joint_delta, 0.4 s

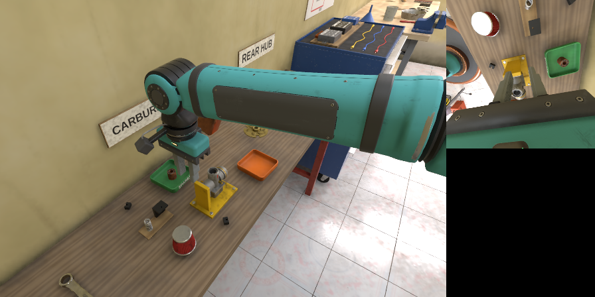R joints -43 -1 99 0 82 94, 497 399 139, 1 0 -100, 78 63 0, 31. Camera 72 421 563, 74 -19 -64, -26 -97 -1

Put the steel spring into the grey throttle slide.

R412552469502479501500
